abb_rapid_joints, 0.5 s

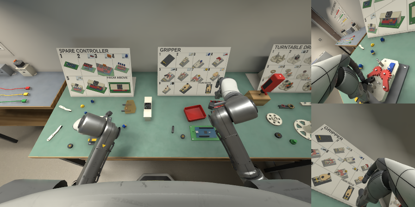R joints -1 23 -17 134 -16 -69 38, 550 -306 1042, 49 -9 -87, 85 -15 50, 7, tips 17 34 122, 18 68 124, 7 47 80, -11 43 71. L joints -9 13 -22 128 -33 -110 69, 385 334 904, -4 7 -100, -48 -88 -4, 1, tips 18 -38 122, 19 -62 124, 7 -48 70, -11 -45 62. Torso joints 843. Base. Head 0 55. Camera 125 0 1531, 57 0 -82, 0 -100 0
T_ROB_R: MoveAbsJ [-1.3,23.3,-16.6,133.6,-15.9,-68.7,38.0], vmax, fine, tool0;
T_ROB_R: g_MoveTo 6.8;
T_ROB_R: Set_thumb [17.0,34.3,122.3];
T_ROB_R: Set_index [18.1,67.8,123.5];
T_ROB_R: Set_middle [7.0,46.8,80.0];
T_ROB_R: Set_ring [-10.7,43.4,71.2];
T_ROB_L: MoveAbsJ [-8.8,12.7,-22.2,127.8,-33.1,-110.1,68.8], vmax, fine, tool0;
T_ROB_L: g_MoveTo 0.6;
T_ROB_L: Set_thumb [17.6,-38.0,122.1];
T_ROB_L: Set_index [19.4,-61.7,123.5];
T_ROB_L: Set_middle [7.0,-47.9,70.4];
T_ROB_L: Set_ring [-10.7,-45.0,62.2];
Set_torso [843.4];
Set_base [0.0,0.0,0.0];
Set_head [0.0,55.0];

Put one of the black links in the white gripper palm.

T_ROB_R: g_MoveTo 6.6;
T_ROB_R: Set_thumb [17.6,35.1,122.3];
T_ROB_R: Set_index [18.0,67.9,123.5];
T_ROB_R: Set_middle [6.9,46.8,79.5];
T_ROB_R: Set_ring [-10.7,43.0,71.0];
T_ROB_L: MoveAbsJ [-9.2,12.8,-22.0,127.4,-32.9,-109.3,69.0], vmax, fine, tool0;
T_ROB_L: g_MoveTo 0.0;
T_ROB_L: Set_thumb [18.1,-42.7,121.0];
T_ROB_L: Set_index [19.5,-57.7,121.4];
T_ROB_L: Set_middle [7.1,-48.0,70.3];
T_ROB_L: Set_ring [-10.7,-45.1,62.1];
Set_base [0.0,0.1,0.0];
Set_head [0.2,55.0];
